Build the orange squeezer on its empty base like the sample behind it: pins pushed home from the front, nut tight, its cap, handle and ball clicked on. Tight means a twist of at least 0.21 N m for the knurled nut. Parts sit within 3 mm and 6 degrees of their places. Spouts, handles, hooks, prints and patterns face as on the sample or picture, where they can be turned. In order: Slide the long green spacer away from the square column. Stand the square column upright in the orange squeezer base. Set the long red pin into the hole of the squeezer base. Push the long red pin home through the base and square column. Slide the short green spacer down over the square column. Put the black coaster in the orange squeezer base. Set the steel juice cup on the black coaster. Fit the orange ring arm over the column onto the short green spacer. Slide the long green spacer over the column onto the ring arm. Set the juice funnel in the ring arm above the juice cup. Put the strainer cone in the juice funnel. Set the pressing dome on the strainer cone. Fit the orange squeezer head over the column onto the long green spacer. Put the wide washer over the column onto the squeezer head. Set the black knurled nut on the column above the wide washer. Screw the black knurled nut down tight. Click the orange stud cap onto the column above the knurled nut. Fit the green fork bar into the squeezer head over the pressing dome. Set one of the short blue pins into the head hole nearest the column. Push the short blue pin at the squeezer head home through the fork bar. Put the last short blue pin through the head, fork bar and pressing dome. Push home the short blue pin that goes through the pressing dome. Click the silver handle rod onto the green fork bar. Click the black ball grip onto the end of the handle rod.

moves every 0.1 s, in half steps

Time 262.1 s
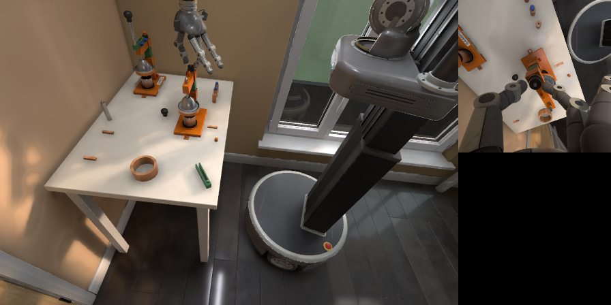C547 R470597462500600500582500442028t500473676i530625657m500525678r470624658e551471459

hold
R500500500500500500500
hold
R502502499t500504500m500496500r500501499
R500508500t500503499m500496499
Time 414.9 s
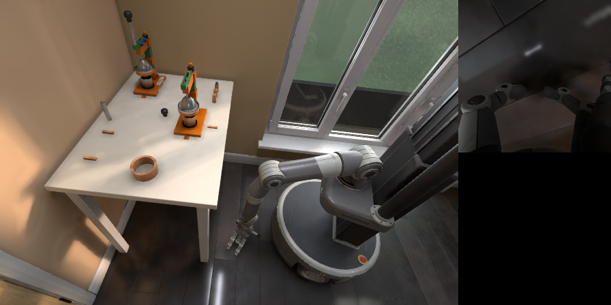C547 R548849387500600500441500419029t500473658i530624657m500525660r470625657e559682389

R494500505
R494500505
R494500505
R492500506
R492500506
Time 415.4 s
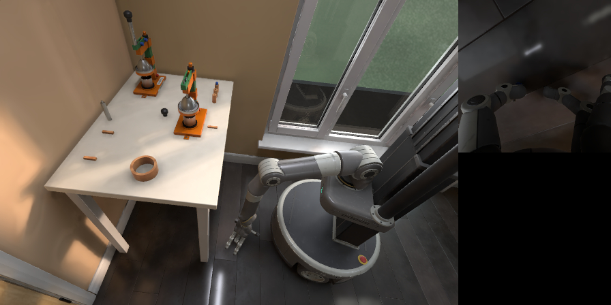C547 R546849389500600500441500419029t500473658i530624657m500525660r470625657e559682392

R494498505
R496486505
R499476506
R506474518
R514478529
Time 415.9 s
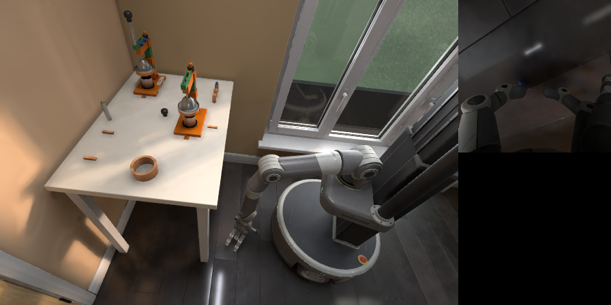C547 R546844392500600500442500419029t500473658i530624657m500525660r470625657e559678394

R517486530
R515492524
R509496516
hold
hold
hold
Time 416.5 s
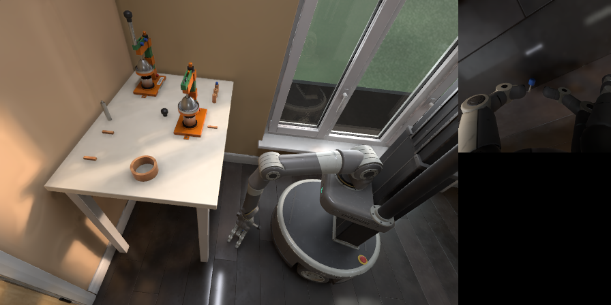C547 R549843396500600500441500419029t500473658i530624657m500525660r470625657e558675395

hold
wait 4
R500506503500506500500
R499510506498512501500
R500514507498516501500
R499516508498518501500
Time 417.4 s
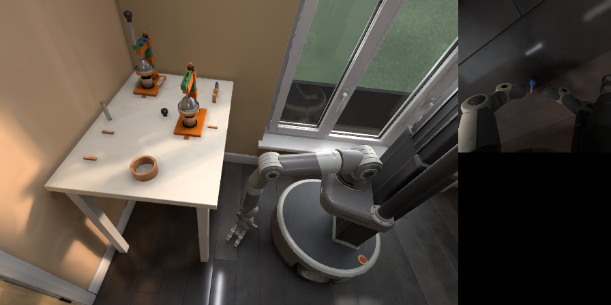C547 R549845397499600499435499424029t500473658i530624657m500525660r470625657e558677397

R499518506497518502500
R498518504497516502500
R500522503498512501500
R500524500500508503500
R500522500
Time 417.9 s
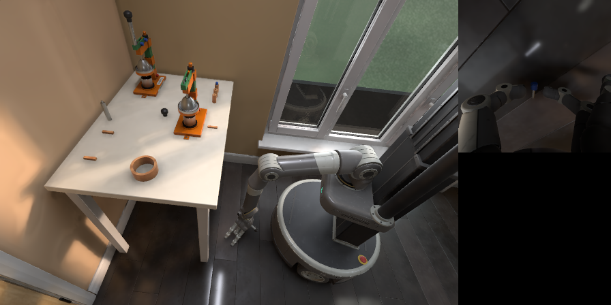C547 R549851398497600498426497433029t500473658i530624657m500525660r470625657e559683399

R500518500500500500500
R500510500
R500504500
hold
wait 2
Rt500504500m500495500
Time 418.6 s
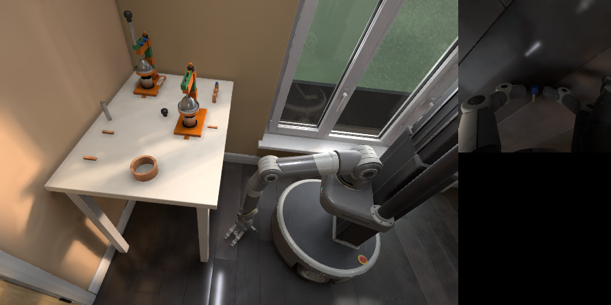C547 R549853398497600498425497433029t500473658i530624657m500525660r470625657e560686400

hold
Rt500504500
Rt500504500m500495501
hold
Rt500504500m500495500
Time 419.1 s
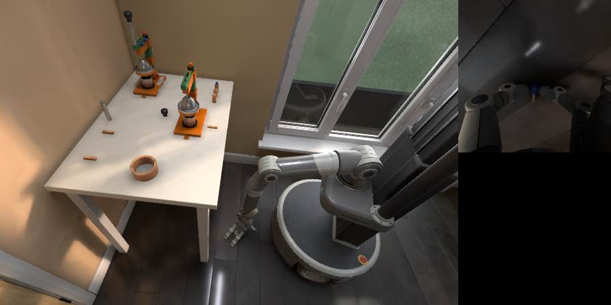C547 R549853398497600498426497433016t500478658i530624657m500517661r470625657e560686399

Rt500504499m500494499
Rt500504499m500494499
Rt500504500m500495500
Rt500500499m500499499
Rt500501498i500497502m500497497r500497503
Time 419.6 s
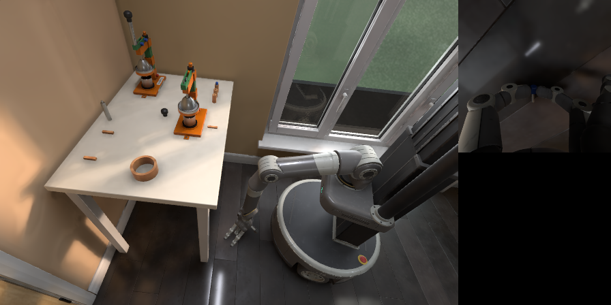C547 R549853398497600498425497433009t500481658i530624657m500513660r470625657e560686399

Rt500503497i500493506m500494496r500493506
R500498500t500502498i500492506m500496498r500493506
R500492500t500503499i500492506m500496499r500492506
R500486500i500492506m500495498r500492506
R500482500t500504499i500492505m500494498r500492506
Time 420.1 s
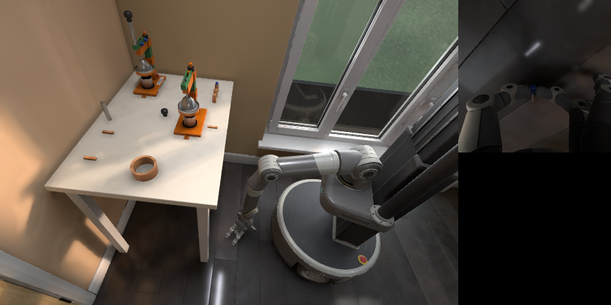C547 R549851398497600498426497433007t500481657i530613666m500512659r470614666e560684399

R500482500i500492505m500493497r500492505
R500482500t500505498i500492505r500492505
R500482500i500492505m500492496r500492505
R500482500i500492504r500492504
R500486500i500491504r500494503
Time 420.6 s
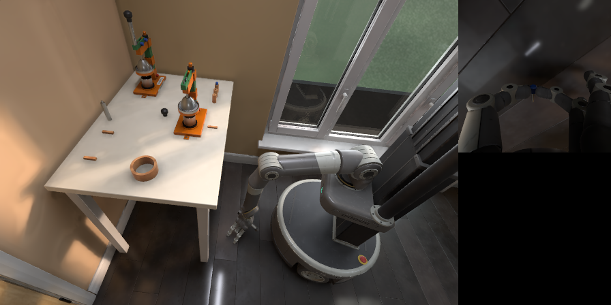C547 R548846398497600498426496433007t500482658i530600673m500512660r470601674e559679398

hold
Ri500496502r500495502
hold
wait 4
R500498500
R500494500e500494500
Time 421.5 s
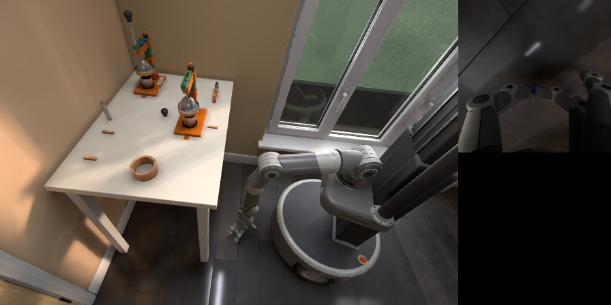C547 R549846398497600498426497433007t500482658i530595676m500512660r470595676e559678398

R498486501e500488500
R498480501e500480500
R500476500e500476500
R502470499e500470500
R499462498e500462500
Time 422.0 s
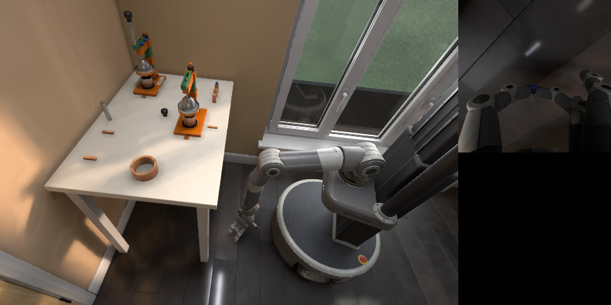C547 R549840398497600498425497433007t500482658i530595676m500512660r470595676e558672398

R499456498e500456500
R500452500e500452500
R500450500e500450500
R500454500e500454500
R500456500e500458500
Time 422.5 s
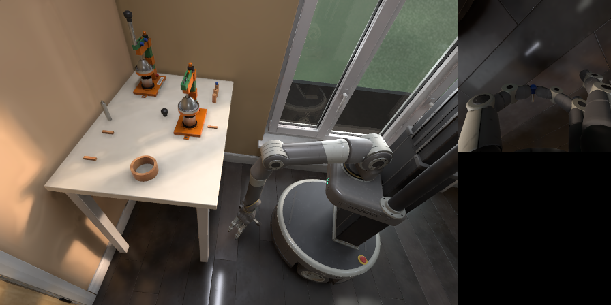C547 R548828398497600498426496433007t500482658i530595676m500512660r470595676e558659398

R501456502e500456500
R500458500e501458502
R500456500e500456503
R500458500e500458500
R500458500e500460500
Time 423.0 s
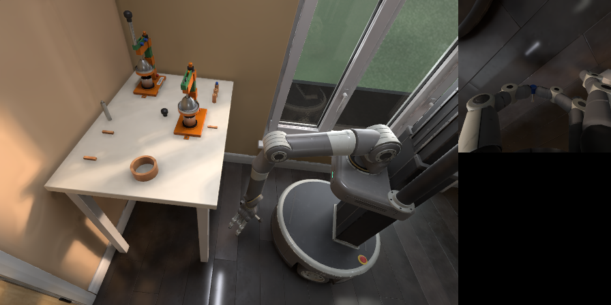C547 R548814398497600498425496433007t500482658i530595676m500512660r470595676e558647398

R502458499e500458500
R500460500e500460500
R500462500e500462500
R500462500e501462502
R500458500e501458502
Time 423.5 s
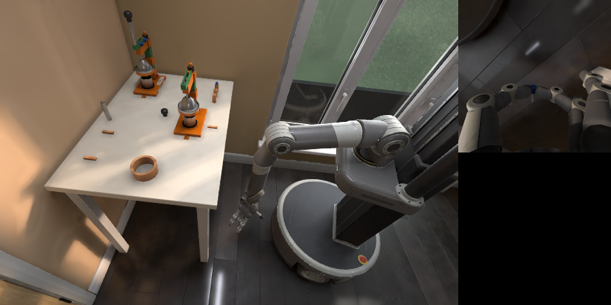C547 R549803398497600498425497433007t500482658i530595676m500512660r470595676e558636398

R500456500e500456500
R500458500e500458500
R500460500e500460500
R500460500e500460500
R500460500e500460500
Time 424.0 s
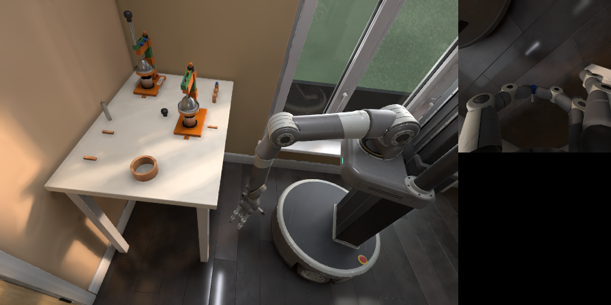C547 R549792398497600498426497433007t500482658i530595676m500512660r470595676e558624398

R500458500e500458500
R500460500e501460502
R500458500e501458502
R501456502e500456500
R500456500e500456500
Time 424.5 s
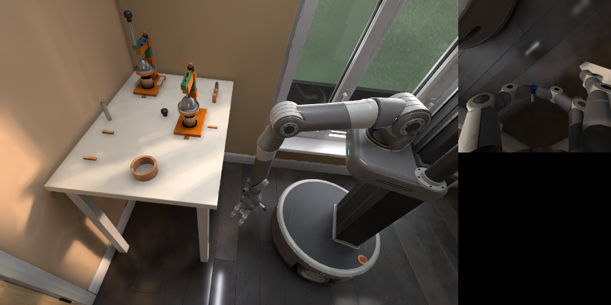C547 R549780398497600498426497433007t500482658i530595676m500512660r470595676e558612398

R500456500e500458500
R500458500e500458500
R500460500e501460502
R500458500e501458502
R500454500e500456500
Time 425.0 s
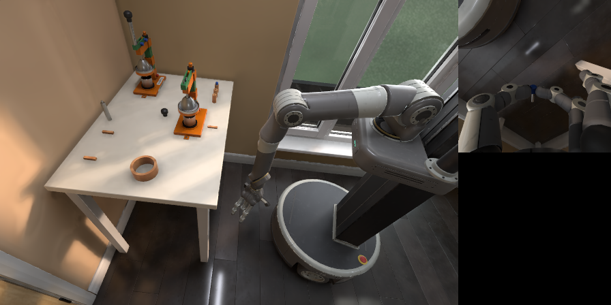C547 R549768398497600498425497433007t500482658i530595676m500512660r470595676e558601398

R500456500e500456500
R500456500e500456500
R500456500e500458500
R500454500e500454500
R500456500e501456502
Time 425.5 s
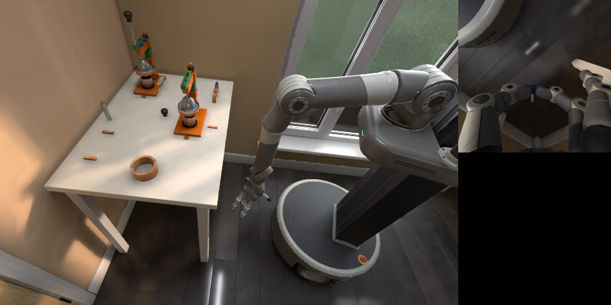C547 R549756398497600498426497433007t500482658i530595676m500512660r470595676e558588398

R500460500e501460502
R500466500e501466502
R500472500e501472502
R500478500e501478502
R501484502
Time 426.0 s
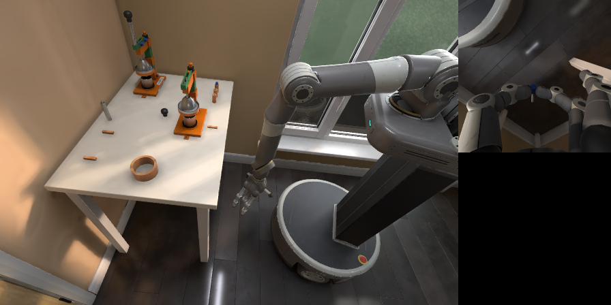C547 R548747398497600498426497433007t500482658i530595676m500512660r470595676e559579398

R501490502
hold
hold
hold
R500472500
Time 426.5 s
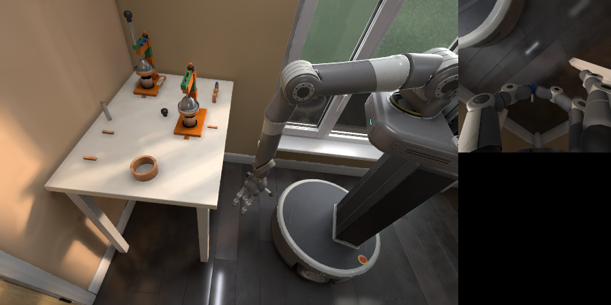C547 R549745398498600498426497433007t500482658i530595676m500512660r470595676e559578398

R501444502
R501420504
R504408505
R504398505
R505396506
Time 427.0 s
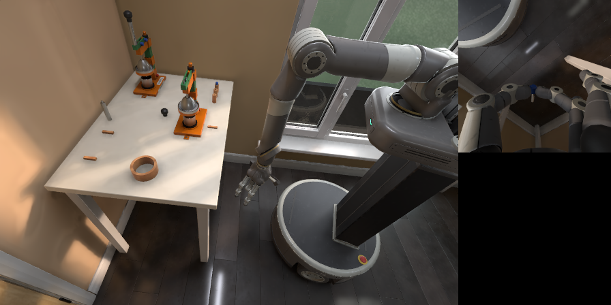C547 R549721399497600498426496433007t500482658i530595676m500512660r470595676e558556397

R505394506
R505394506
R505394506
R505394506
R503394508499498498500t500505498m500491495
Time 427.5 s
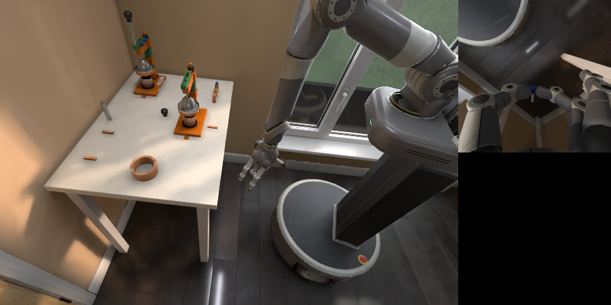C547 R551692401497600498426496433007t500482658i530595676m500512660r470595676e565528404

R503394508
R502394509499496498500
R500394510497494500500
R498394514496494501500
R497394517496492501500
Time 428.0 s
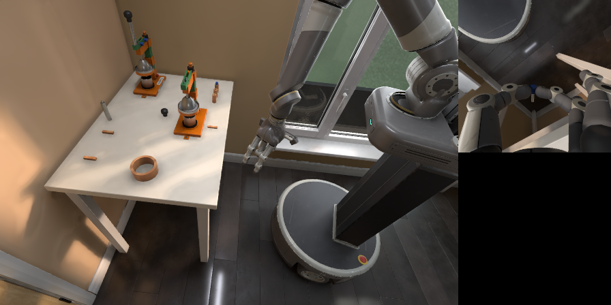C547 R551663404496600496429494430007t500482658i530595676m500512660r470595676e583503420

R495394521494486502500e587436567
R494396522490482503500e588440555
R491398524488478504500e589450546
R489402526488474504500e586458539
R487410527485472504500e575468531
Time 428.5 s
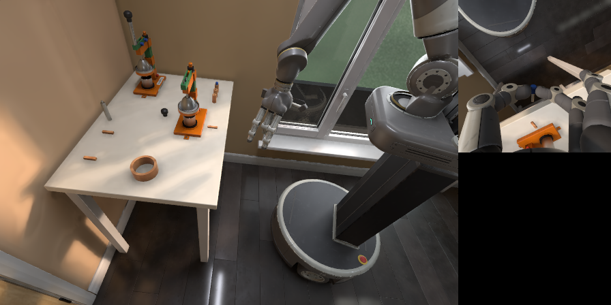C547 R549635410493599486445485418007t500482658i530595676m500512660r470595676e608487432

R486416528484470505500e568480534
R483422530483468507500e561492545
R481428534483468507500e552502551
R477432537482468506500e541512552
R476436538482468506500e530518550
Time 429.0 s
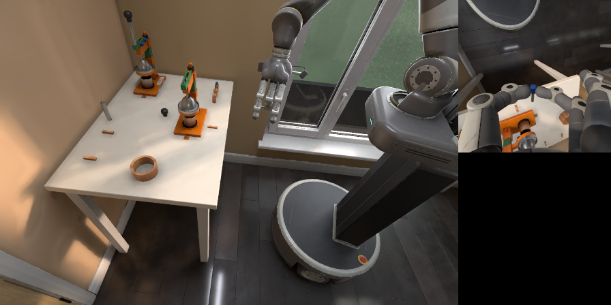C547 R544614419494595470473469409007t500482658i530595676m500512660r470595676e623485443

R472436543483468507500e522520546
R472436546485472506500e512522543
R474444542488480504500
R478456534494488502500
R485472521
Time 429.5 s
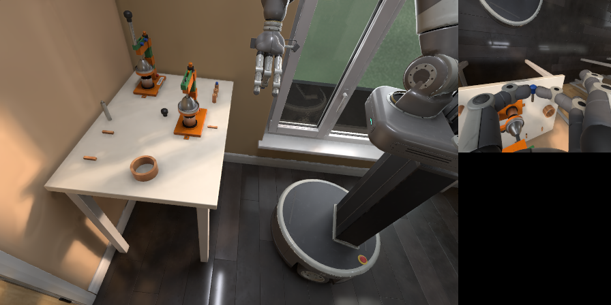C547 R539601428497592460492460409007t500482658i530595676m500512660r470595676e627489451

hold
R498498501498500501500
R500500500
hold
hold
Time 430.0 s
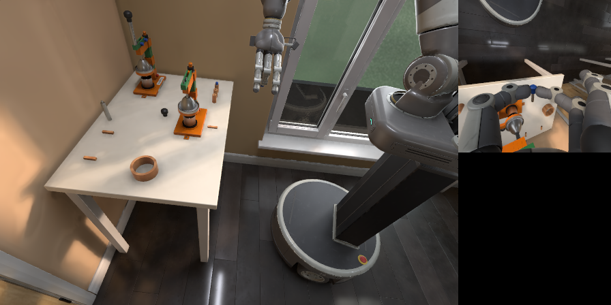C547 R538599429496591459493459409007t500482658i530595676m500512660r470595676e627489452

B507500500
B521500500
B537500500
B547500500
B550500500
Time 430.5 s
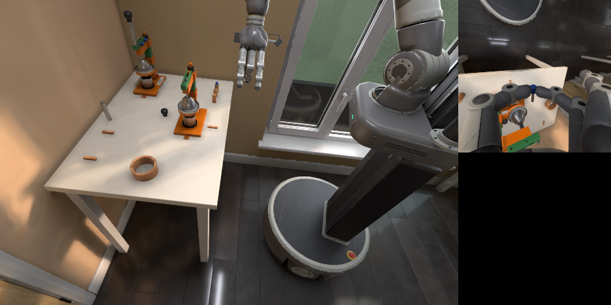C547 R522599435496591459493459409007t500482658i530595676m500512660r470595676e614489457

B546500500
B537500499
B522500499
hold
hold
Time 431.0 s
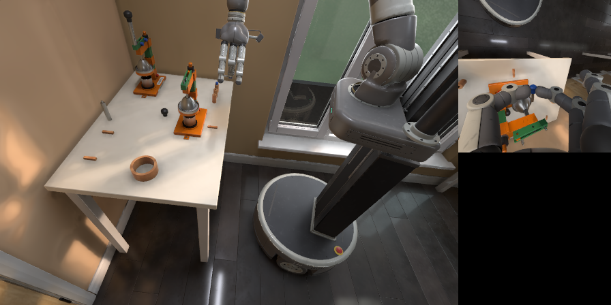C547 R510599440497591459493459409007t500482658i530595676m500512660r470595676e599489463

hold
hold
hold
hold
R492490503
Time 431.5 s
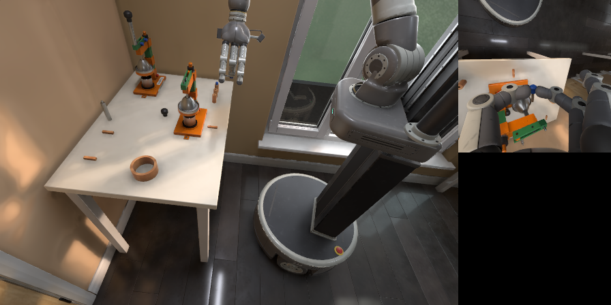C547 R510599440496591459493459409007t500482658i530595676m500512660r470595676e599489463

R482484506
R467488512
R451494518
R435498526
R424500529
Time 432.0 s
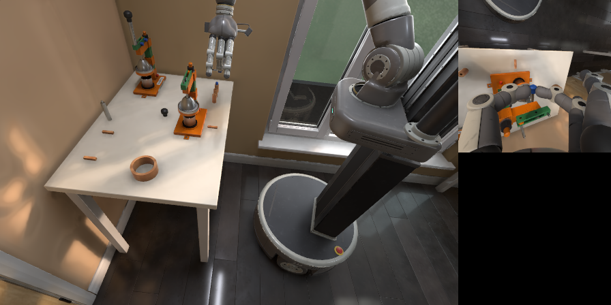C547 R497597446497591459493459409007t500482658i530595676m500512660r470595676e592494465

R431506524
R447512519
R464518515
R477522509
R488528504
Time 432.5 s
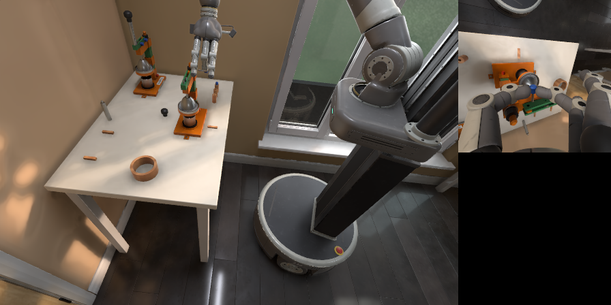C547 R485601450497591459493459409007t500482658i530595676m500512660r470595676e580504468

R493530500
R486522501500500500500
R477510502
R482504503
hold
